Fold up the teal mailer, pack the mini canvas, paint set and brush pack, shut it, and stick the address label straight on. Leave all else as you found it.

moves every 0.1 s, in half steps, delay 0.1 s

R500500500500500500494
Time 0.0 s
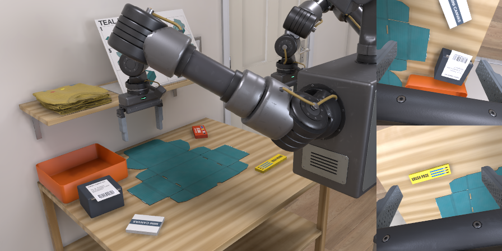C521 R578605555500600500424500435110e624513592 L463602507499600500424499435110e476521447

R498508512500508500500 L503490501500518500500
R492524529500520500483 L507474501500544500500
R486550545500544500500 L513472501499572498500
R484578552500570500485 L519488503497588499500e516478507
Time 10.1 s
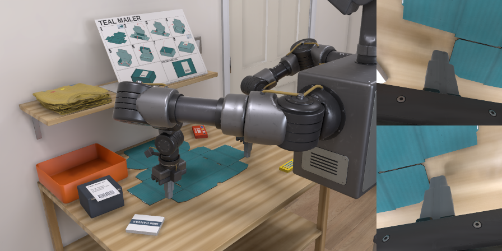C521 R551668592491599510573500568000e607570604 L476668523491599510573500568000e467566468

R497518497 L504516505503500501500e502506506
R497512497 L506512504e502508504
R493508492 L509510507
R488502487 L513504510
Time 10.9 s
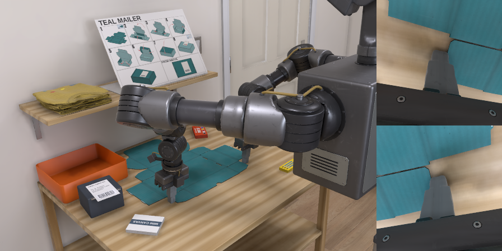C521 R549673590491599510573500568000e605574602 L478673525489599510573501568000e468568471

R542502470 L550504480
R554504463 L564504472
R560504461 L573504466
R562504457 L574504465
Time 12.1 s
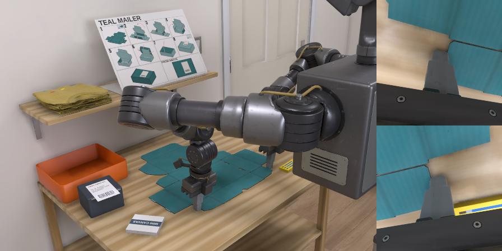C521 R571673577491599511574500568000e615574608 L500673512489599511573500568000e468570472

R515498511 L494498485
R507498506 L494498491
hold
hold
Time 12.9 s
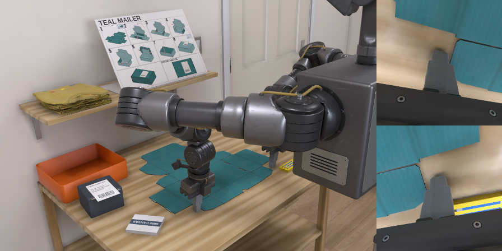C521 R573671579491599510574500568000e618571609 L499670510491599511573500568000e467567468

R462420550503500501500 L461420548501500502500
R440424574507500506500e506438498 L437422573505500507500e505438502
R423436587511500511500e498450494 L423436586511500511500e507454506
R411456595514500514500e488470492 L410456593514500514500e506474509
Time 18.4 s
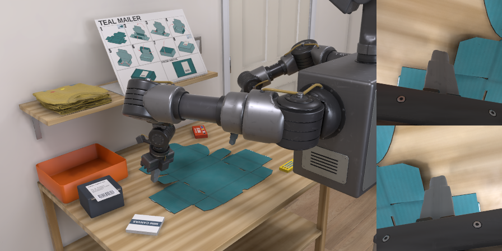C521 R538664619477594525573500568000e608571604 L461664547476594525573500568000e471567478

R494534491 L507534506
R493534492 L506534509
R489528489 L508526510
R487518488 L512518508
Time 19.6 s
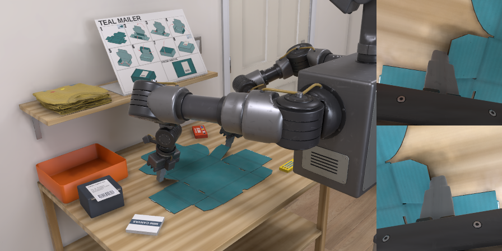C521 R532665613477594526574499568000e603572601 L466666552476594525573501568000e473568483

R462466466497500503500e475476480 L535466533503502497500
R459474463493500505500e475484482 L541474537506500493500
R455486458490500508500e481492484 L543486541509500490500
R455494458489500511500e485508489 L546494544510500487500
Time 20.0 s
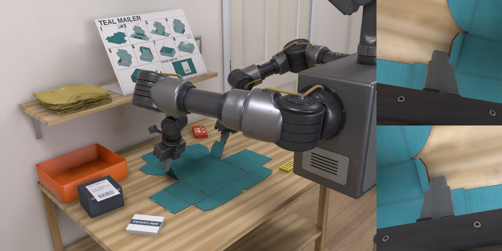C521 R525658607475594523573503568000e598568597 L474658559479594527573497568000e476563488

R457510457488500513500e486516493 L546510544510500487500
R458518461488500513500e490524491 L544518540512500487500
R462530466488500513500e491536493 L538530536513500488500
R466538469490500513500e493544494 L532538530513500488500
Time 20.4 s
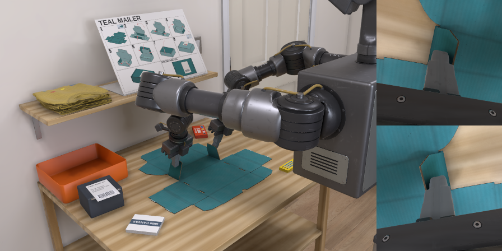C521 R518660600469593517573512567000e596570596 L481660566485593533573488568000e477566490

R472544475491500510500e493544492 L527546524510500492500
R480546482 L520546518
R489542489 L513540512
R495536493 L507536506
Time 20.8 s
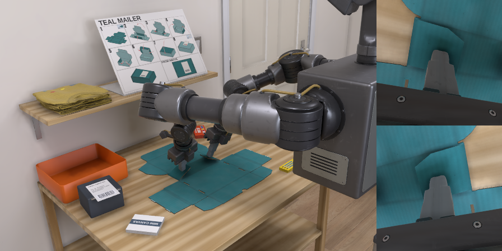C521 R512668595463592512572521566000e594580593 L486668571490592538572480567000e479575492

R498522496 L503522501
R499516498 L500516500499502498500
hold
R499512498 L500512500
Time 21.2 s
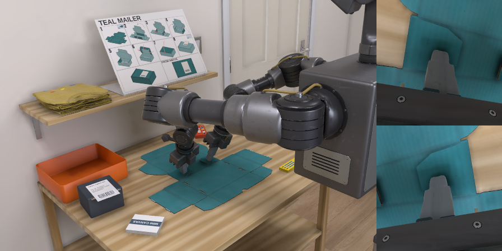C521 R512670594462592513572521566000e593581593 L487670571490592539572479566000e479576492

R505488502 L498490494
R512462504 L495464487
R523436510 L488436477
R536424503498504501518 L492424469499494498515
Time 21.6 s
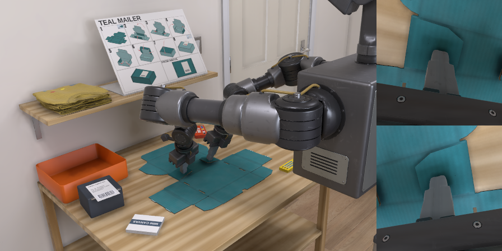C521 R513668595463592512572521566000e595579594 L486668570491592538572479566000e478574491

R548432480492528497500 L502436469496474484500
R554452452484554493537 L515458479491450467529
R552474431481572490500e486484493 L525482492486434456500
R550490421481576490539e475496482 L530498501486430454516
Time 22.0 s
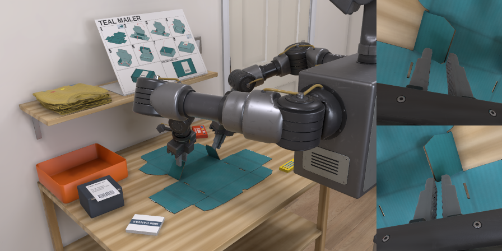C521 R522655590467593514585523548023e599571598 L487656565496594534554473580030e475568486

R547502414480578489500e463494472 L534512510486430456500
R546508412479578491529 L529520512488430455516
R544516411478578489500 L524528516488430455500
R541524410478578489523 L519534514488430455516
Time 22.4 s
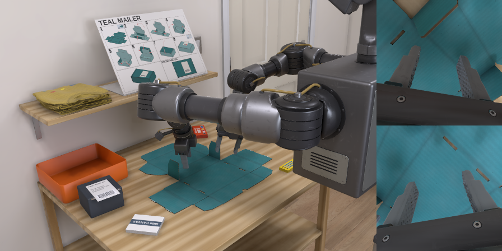C521 R530655576478596515598521505069e594570595 L492657566508596528510472595059e477572489

R537532411480578489500 L518536517486430456500
R534534415481576490523e453456454 L512536514486430456516e509534507
R532540415481576490500e456450455 L512536514488430455500e507552501
R530540425481572490500e466470464 L507532512489434457500e504538494
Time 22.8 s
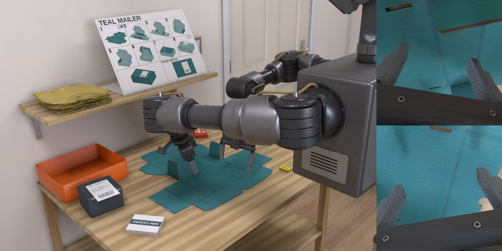C521 R536660560490599510588513454106e588574588 L496664569524593527460485590088e479581492

R519532445484550493500 L504524505492454471500e503548492
R506514478 L500510506
hold
hold
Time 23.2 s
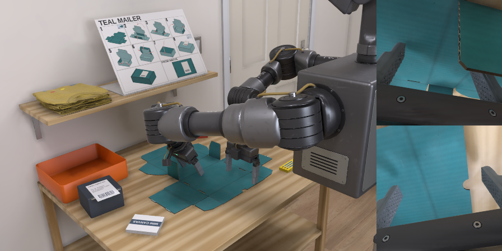C521 R540666550497600503568505427110e583571584 L496669571533589531432500573090e480589491

hold
R496516502 L500506500
R493532503 L501514502
R493536505 L503518501
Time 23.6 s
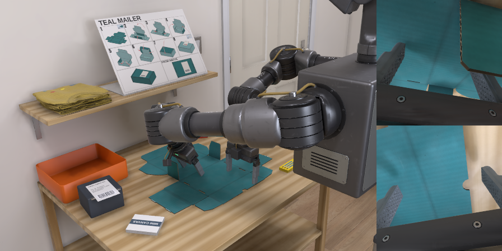C521 R540666550497600503568505427110e583571584 L497669571533589531432500573090e480589491

R494526502 L503516501
R496516502 L499512498
R498510501 L499510498
R494508507 L499514498
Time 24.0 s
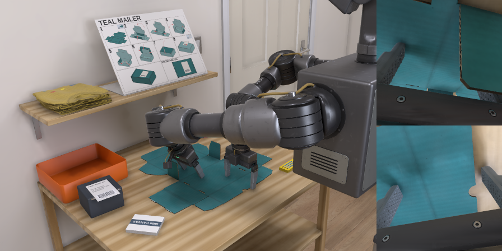C521 R539672550497600503568504427110e583575583 L497671571533589531432500574090e481590491

R490506513 L499520498
R485504517 L499524498
R482504520 L499526498
R485502517 L499528498
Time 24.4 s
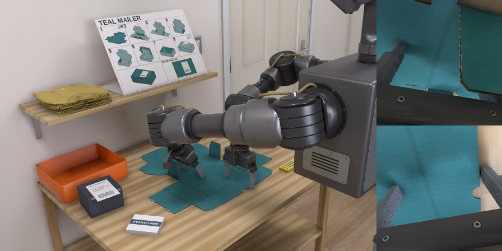C521 R538673552497600503568504427110e583576582 L497671571534589531432500574090e481591492

R485500517 L499528498498500501500
R486490514
R485480515
R483468516
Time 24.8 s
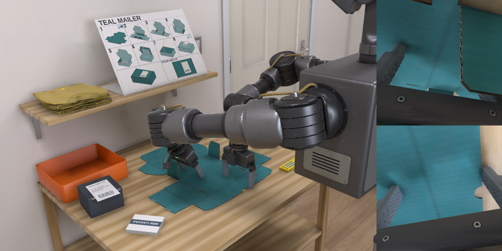C521 R537672552498600502569503427110e583575582 L497671572534589532432500573090e481591492

R480464519
R477462522
R497512499500500500500 L497506503500500500500
R502524495
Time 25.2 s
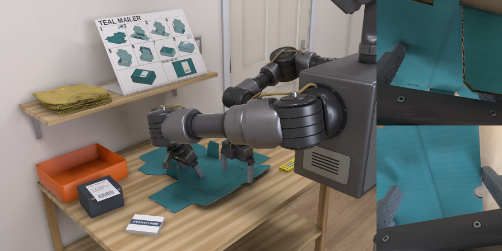C521 R536666554498600502569503428110e583572583 L496671572533589532431500573089e481591492

hold
hold
hold
R509502494501500502500 L500508500
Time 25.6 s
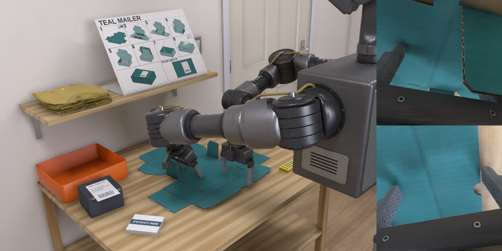C521 R537669553498600502569503428110e583574583 L496671572534589532431500573090e481591491

R511506491502500504500 L500512500
R508512493 L500516500
R499516503 L500518500
R490516513
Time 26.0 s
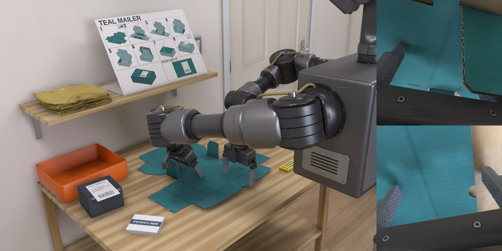C521 R538670552497600503569505428110e583575583 L496671572534588532431500573090e481591492

R485510517
R485504515
R487498512
R485480517
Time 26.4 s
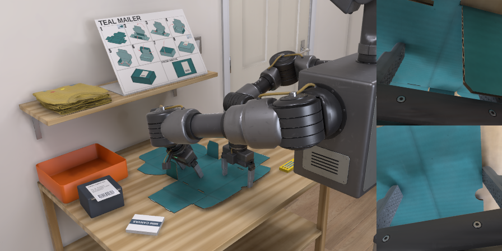C521 R537672554497600502569504428110e583576583 L496671572534588532431500573090e481591492

R479460522
R471444529
R465442531 L504520498
R458448541
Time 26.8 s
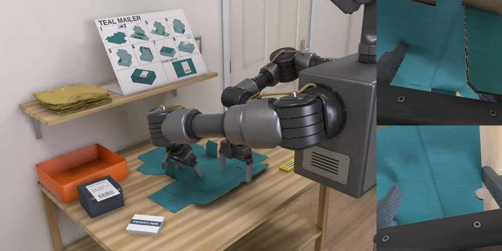C521 R535666556498600502570503428110e583572583 L495671572534588532431500572089e481591492

R454462545e492464490
R449478551
R448494552
R451506550
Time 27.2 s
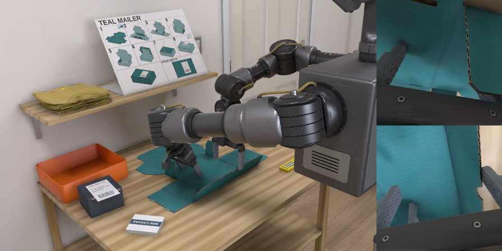C521 R527657564498600502569503428110e581565580 L495671572534588532431500572089e482590492

R455512549
R458520545
R463528541
R467538535
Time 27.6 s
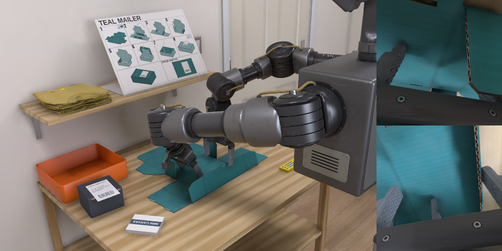C521 R520659571498600502569503428110e578567577 L495671572534588532431500572089e482590492

R473542530
R479546524
R484548519
R485550517
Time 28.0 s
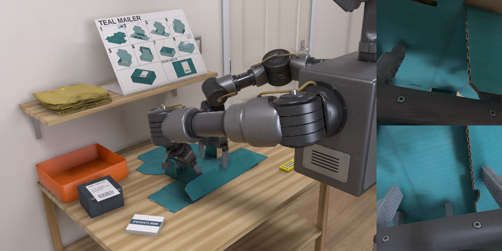C521 R516664575498600501569502428110e574573570 L495671572533588532431499573089e482590492

R487552516
hold
hold
hold
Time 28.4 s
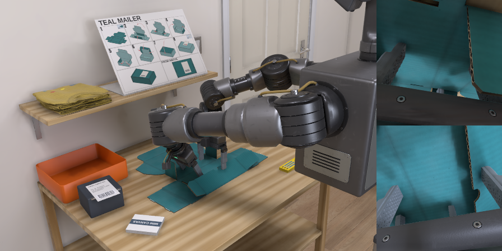C521 R515666576500600498569499427110e572576565 L496671572534588532431500573088e482590492

R493536509
R501508502
R511478489
R526458474
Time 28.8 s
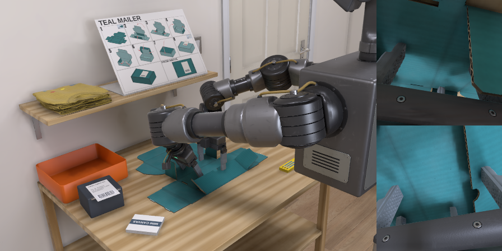C521 R515666576499600500569500427110e574574570 L496671572534588532431500573088e482590492

R539454463
R556472458e544460564
R573494462e546480559 Le501512502
R591514469
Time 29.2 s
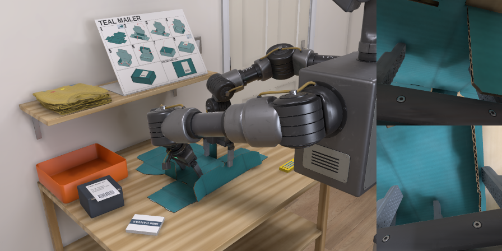C521 R522659570497600503569504428110e579568579 L496671572534588532431500573088e482591492

R594522477
R566518488
R531510496
hold
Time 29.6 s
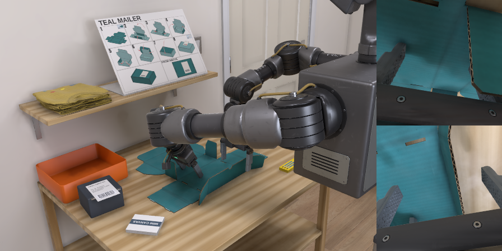C521 R538662565496600503569505428110e589568590 L496671572534589532431500573088e481591492

hold
hold
hold
hold
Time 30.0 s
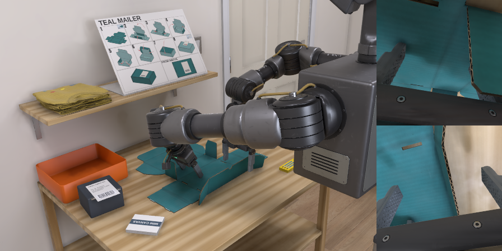C521 R539662564497600503569505428110e589568590 L496671572534588532431500573088e481591492

R498504505
R498506505
hold
hold
